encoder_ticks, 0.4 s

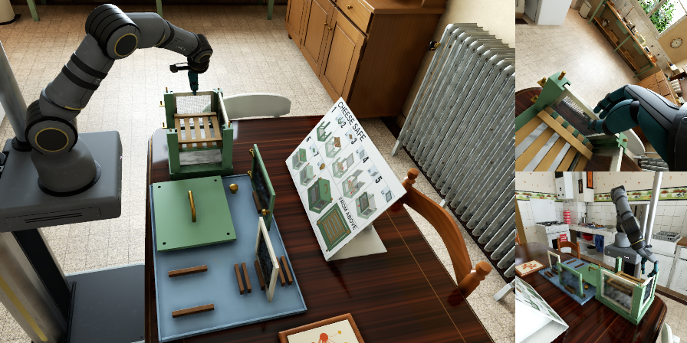R joints -8 34 32 93 17 37 -68, 420 337 207, 0 -4 -100, 4 100 -4, 15, tips 13 26 106, 18 54 105, 3 53 105. Torso joints 576. Base. Camera 311 -773 889, 23 69 -69, 97 -24 8
1959,2440,2416,3110,2245,2471,1275,15,13,26,106,18,54,105,3,53,105,576,0,0,2048

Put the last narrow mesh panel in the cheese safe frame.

2176,2299,2441,3304,2366,2413,1201,22,13,21,105,17,56,105,3,56,105,576,0,0,2048
